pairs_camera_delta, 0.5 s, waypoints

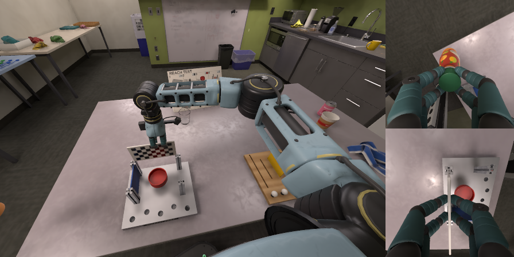R -132 62 558, 0 71 70, 18 69 -70, 0, tips 19 -8 130, 19 7 131, -19 7 131, -19 -8 130. L -612 120 273, 0 71 71, 28 -68 68, 16, tips 19 16 130, 19 -16 130, -19 -13 130, -19 12 130. Base. Camera 1426, 0 -71 -71

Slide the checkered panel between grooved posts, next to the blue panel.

R: position x=+1 y=+8 z=+8 rotation rx=-0.3 ry=-0.1 rz=-0.1 thumb thumb_x=+0 thumb_y=+13 thumb_z=-7 index index_x=-1 index_y=-22 index_z=-13 middle middle_x=-1 middle_y=-21 middle_z=-12 ring ring_x=-1 ring_y=+22 ring_z=-13 | L: position x=+1 y=-1 z=-2 grip=-15 thumb thumb_x=-1 thumb_y=-25 thumb_z=-13 index index_x=+6 index_y=+36 index_z=-24 middle middle_x=+7 middle_y=+28 middle_z=-17 ring ring_x=+7 ring_y=-29 ring_z=-17 | base forward=+0 left=+0 turn_left=+0.0
